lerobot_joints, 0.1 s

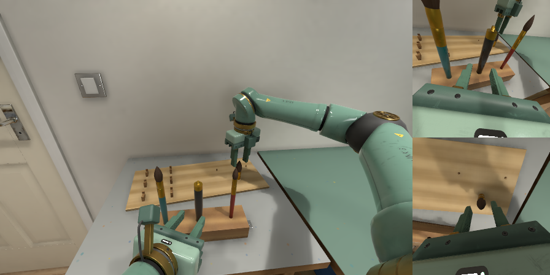R joints 122 71 -103 92 -121 112 -9, 524 -455 909, 2 0 -100, -13 -99 0, 43. L joints 74 7 -82 122 31 -75 -103, 428 -185 916, 51 -79 -35, -84 -54 0, 40. Torso joints 194. Base. Head -38 27. Camera 206 -56 1255, 70 -55 -46, -61 -79 0
{"right_j1.pos": 121.8, "right_j2.pos": 71.0, "right_j3.pos": -102.6, "right_j4.pos": 91.6, "right_j5.pos": -121.5, "right_j6.pos": 112.0, "right_j7.pos": -8.9, "right_grip.pos": 39, "left_j1.pos": 74.3, "left_j2.pos": 6.8, "left_j3.pos": -82.5, "left_j4.pos": 121.6, "left_j5.pos": 30.7, "left_j6.pos": -75.0, "left_j7.pos": -102.9, "left_grip.pos": 36, "t1.pos": 193.9, "forward.pos": 0.0, "left.pos": 0.0, "turn_left.pos": 0.0, "pan.pos": -37.9, "tilt.pos": 27.1}

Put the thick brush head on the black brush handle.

{"right_j1.pos": 116.6, "right_j2.pos": 71.3, "right_j3.pos": -102.3, "right_j4.pos": 92.0, "right_j5.pos": -120.1, "right_j6.pos": 105.5, "right_j7.pos": -5.6, "right_grip.pos": 34, "left_j1.pos": 74.5, "left_j2.pos": 4.3, "left_j3.pos": -81.8, "left_j4.pos": 117.7, "left_j5.pos": 30.9, "left_j6.pos": -73.6, "left_j7.pos": -104.4, "left_grip.pos": 33, "t1.pos": 193.3, "forward.pos": -0.2, "left.pos": 0.1, "turn_left.pos": 0.0, "pan.pos": -37.8, "tilt.pos": 27.1}
